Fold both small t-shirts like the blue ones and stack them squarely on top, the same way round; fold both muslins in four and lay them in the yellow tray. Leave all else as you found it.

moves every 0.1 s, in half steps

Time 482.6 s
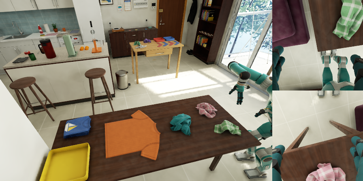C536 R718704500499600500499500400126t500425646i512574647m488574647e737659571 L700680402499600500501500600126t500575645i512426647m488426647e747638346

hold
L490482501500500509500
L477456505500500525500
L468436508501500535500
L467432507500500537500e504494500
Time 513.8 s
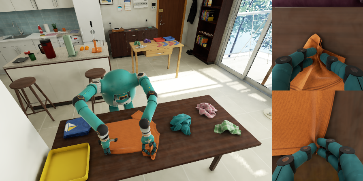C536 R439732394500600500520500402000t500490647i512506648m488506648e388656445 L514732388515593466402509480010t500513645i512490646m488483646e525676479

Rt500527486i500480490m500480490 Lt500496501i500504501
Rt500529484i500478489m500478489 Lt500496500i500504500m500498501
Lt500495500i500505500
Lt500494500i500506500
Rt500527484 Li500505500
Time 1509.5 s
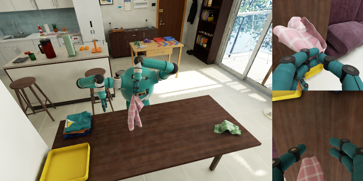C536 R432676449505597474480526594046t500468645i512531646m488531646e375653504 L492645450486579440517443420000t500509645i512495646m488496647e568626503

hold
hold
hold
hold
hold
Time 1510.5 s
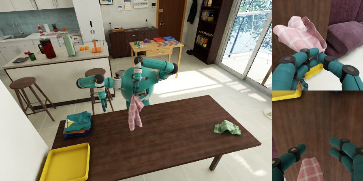C536 R432676449505597474480526594046t500468645i512531646m488531646e375653504 L492645450486579440517443420000t500509645i512495646m488496647e568626503

hold
hold
hold
R519506503503500499500 L519520506505498496500
R539510508506500501500e518492476 L541538513510496494500
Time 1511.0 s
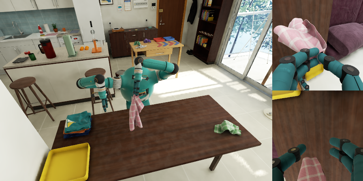C536 R434677450505597476480525595046t500468645i512531646m488531646e376653503 L494648451489581442517444419000t500509645i512495646m488496647e569626503

R548512508508500502500 L551546515513494493500
R548510508506500501500 L551546515516494493500
R545516504506500501500 L555556516518494492500
R546522503506500501500 L561564518518494492500
R548524504508500502500 L567568519520496493500
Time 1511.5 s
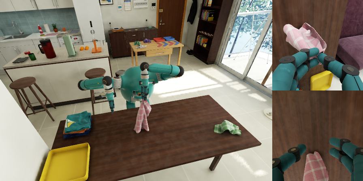C536 R447681451504598482480519596046t500468645i512531646m488531646e382651494 L510663456497589454518455412000t500509645i512495646m488496647e580632502

R548524504508500502500 L567568519520496493500
R546524503506500501500 L566568518520496493500
R546524503506500501500 L566568518520496493500
R546522503507500499500 L566568518520494493500
R546522503507500499500e531496473 L566568518519494494500
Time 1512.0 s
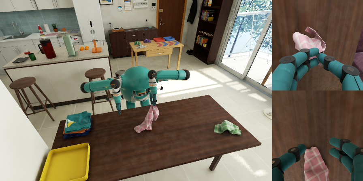C536 R459687452503599489480512597046t500468645i512531646m488531646e391652485 L528682461504596471520471406000t500509645i512495646m488496647e593641503

R542520503506500501500 L566570518517498498500
R540518502506500501500 L567570519516500500500
R538520502506500501500 L570570518515500501500
R538520502504500500500 L570570518514500503500
R538518502504500500500 L570572518514500503500
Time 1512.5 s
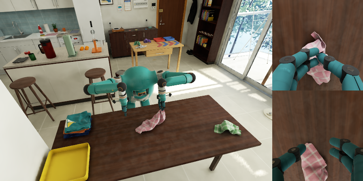C536 R470693453502600494480506598046t500468645i512531646m488531646e399652478 L547701466503599485520484403000t500509645i512495646m488496647e609652509

R538518502504500500500 L570572518514500503500
R538518502506500501500 L568572517514500503500
R538518502 L567570519515500501500e545526543
R538520502504500502500 L569570520513500501500
R533518502506500501500 L564566517512500502500
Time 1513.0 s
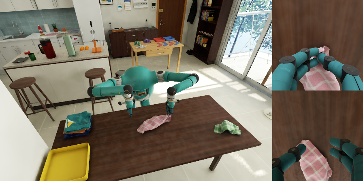C536 R480697454500600499480501598046t500468645i512531646m488531646e408654472 L565720472501600498520497402000t500509645i512495646m488496647e622661520

R521512500 L540542511
R507504499 L514514503
hold
hold
hold
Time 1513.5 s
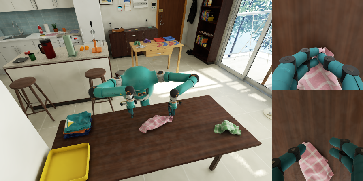C536 R482698454500600500480500598046t500468645i512531646m488531646e411655471 L569724472500600500520500402000t500509645i512495646m488496647e624663523

R534514517t500504500i500496500m500496500e525494491
R569528533t500505500
R584532542t500505500i500495500m500495500
R583532541t500502500i500499500m500499500
R581534540t500505499i500496500m500496500
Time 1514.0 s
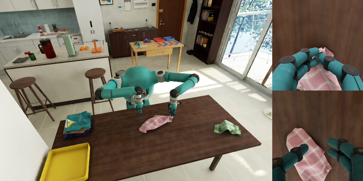C536 R500706463500600500480500598036t500473645i512527646m488527646e424655466 L569724472500600500520500402000t500509645i512495646m488496647e624663523

R583534541498500499500t500501500i500499500m500499500e575506484
R583532541t500505499i500496500m500496500e579504489
R581532540t500499500i500500501m500500501e582508493
R581534540e584512496
R581534540i500501500m500501500e584514501
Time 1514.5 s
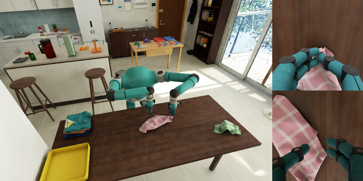C536 R522715474500600500480500598033t500475645i512525647m488525647e446658463 L569723472500600500520499402000t500509645i512495646m488496647e624663523

R581532540e584516505
R576530537e579516509
R547518523e548506508
R516508509
hold
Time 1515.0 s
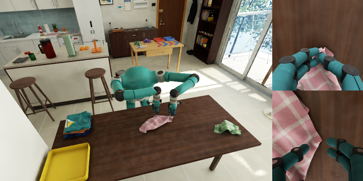C536 R535720481500600500480500598033t500475645i512525647m488525647e462660465 L569723472500600500520499402000t500509645i512495646m488496647e624663523

hold
hold
hold
R468484496 L493482496498506499500
R436470492 L489464491496512498500
R422464489 L485458490496514498500
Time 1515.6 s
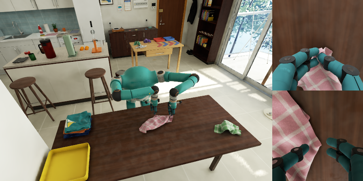C536 R528717480500600500480501598033t500475645i512525647m488525647e455659464 L568720471501600498516498401000t500509645i512495646m488496647e624662522

R422466489 L484460491496514498500
R424464488e423478503 L485458490496514500500
R424464488 L485458490496514500500
R423464490 L484458491496514498500
R423466490 L484458491496514498500
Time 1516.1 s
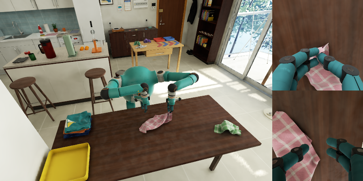C536 R507707476501600499480501598034t500475645i512525647m488525647e433654465 L563708469502600494503494400000t500509645i512495646m488496647e621658519

R424466488502500501500 L485460490496514498500
R424466488e426486523 L486458488494514499500
R431474485e429488525 L480446478491520495500
R435482480 L473436467490528492500e466468474
R436486479 L470432459490532490500
